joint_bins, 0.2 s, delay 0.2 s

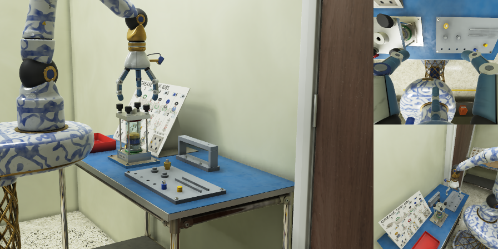R joints -24 3 -24 126 1 52 118, 389 1 261, 0 -1 -100, -48 -88 0, 112, tips 0 -65 147, 56 32 147, -54 31 147. Torso joints 582. Base. Camera -327 -1491 472, 51 84 -19, 85 -52 0

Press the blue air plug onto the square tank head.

138 135 123 134 134 116 97 149 128 132 128 123 125 128 133 125 128 128 128 128 128
